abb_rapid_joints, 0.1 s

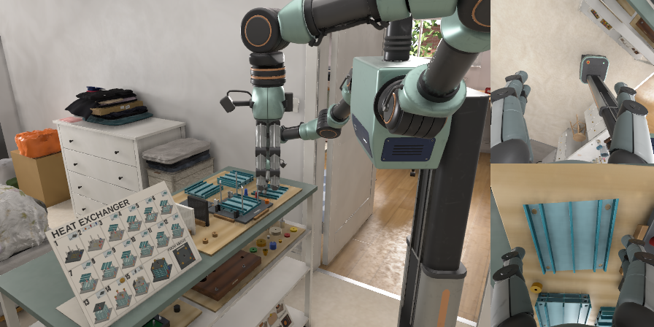R joints 13 49 47 50 -74 -97, 388 -657 44, 0 0 -100, 42 91 0, 126, tips 0 -81 142, 12 79 144, -12 80 144. L joints 9 132 122 -48 77 -66, 363 368 516, 0 0 -100, 0 -100 0, 126, tips 0 75 145, 12 -74 147, -12 -74 147. Torso joints 895. Base. Camera 343 1037 759, 9 -94 -33, -100 -8 -3
T_ROB_R: MoveAbsJ [13.1,48.7,46.7,49.6,-73.9,-97.3], vmax, fine, tool0;
T_ROB_R: g_MoveTo 126.1;
T_ROB_R: Set_thumb [0.0,-81.5,142.0];
T_ROB_R: Set_index [11.5,79.5,143.6];
T_ROB_R: Set_middle [-11.5,79.8,143.6];
T_ROB_L: MoveAbsJ [8.7,132.4,122.1,-48.5,76.9,-66.2], vmax, fine, tool0;
T_ROB_L: g_MoveTo 126.1;
T_ROB_L: Set_thumb [0.0,75.1,145.4];
T_ROB_L: Set_index [11.5,-74.1,146.5];
T_ROB_L: Set_middle [-11.5,-74.1,146.5];
Set_torso [895.1];
Set_base [0.0,0.0,0.0];

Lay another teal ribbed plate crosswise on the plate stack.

T_ROB_R: MoveAbsJ [15.9,46.6,41.7,47.4,-71.8,-99.7], vmax, fine, tool0;
T_ROB_R: Set_thumb [0.0,-81.4,142.0];
T_ROB_R: Set_index [11.5,79.2,143.7];
T_ROB_R: Set_middle [-11.5,80.1,143.4];
T_ROB_L: MoveAbsJ [8.6,132.4,122.1,-48.5,76.8,-66.3], vmax, fine, tool0;
